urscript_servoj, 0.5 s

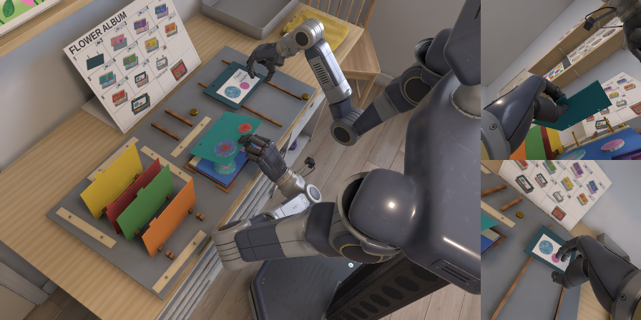R joints 15 27 -5 104 8 -94 -7, 520 -263 128, 0 0 -100, 100 -1 0, 30, tips 16 25 124, 24 69 126, 7 69 125, -10 41 66, -22 39 59. L joints 14 40 -128 85 -75 -113 111, 424 -6 133, 99 -1 -16, -16 -1 -99, 0, tips 16 -41 123, 24 -51 125, 7 -51 124, -10 -43 56, -22 -42 51. Torso joints 601. Base. Camera 162 547 941, 24 -51 -83, -85 -53 7
servoj([0.2696, 0.4653, -0.0800, 1.8233, 0.1450, -1.6407, -0.1219]) # right
rq_move(177) # right
set_thumb([0.016, 0.025, 0.124]) # right
set_index([0.024, 0.069, 0.126]) # right
set_middle([0.007, 0.069, 0.125]) # right
set_ring([-0.010, 0.041, 0.066]) # right
set_little([-0.022, 0.039, 0.059]) # right
servoj([0.2490, 0.6995, -2.2271, 1.4765, -1.3172, -1.9688, 1.9394]) # left
rq_move(255) # left
set_thumb([0.016, -0.041, 0.123]) # left
set_index([0.024, -0.051, 0.125]) # left
set_middle([0.007, -0.051, 0.124]) # left
set_ring([-0.010, -0.043, 0.056]) # left
set_little([-0.022, -0.042, 0.051]) # left
set_torso([0.601])
set_base([0.000, 0.000, 0.0000])

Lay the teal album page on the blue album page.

rq_move(176) # right
set_thumb([0.015, 0.025, 0.124]) # right
set_ring([-0.010, 0.041, 0.065]) # right
set_little([-0.021, 0.039, 0.059]) # right
servoj([0.2460, 0.6761, -2.2108, 1.4279, -1.3583, -1.9615, 1.9574]) # left
set_thumb([0.021, -0.075, 0.103]) # left
set_index([0.019, -0.034, 0.116]) # left
set_middle([0.005, -0.035, 0.114]) # left
set_ring([-0.010, -0.044, 0.056]) # left
set_base([0.000, 0.000, 0.0002])
